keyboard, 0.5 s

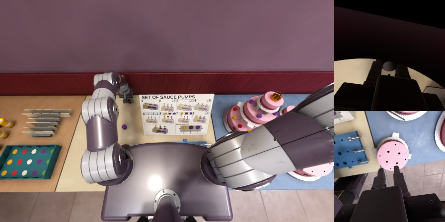R 413 567 132, 0 100 0, 100 0 0, 21. L -283 862 544, 1 100 0, 100 -1 1, 31. Base. Head 0 62. Camera 884, 0 88 47, 100 0 0

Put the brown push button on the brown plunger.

L> d13 r93 s22 x10
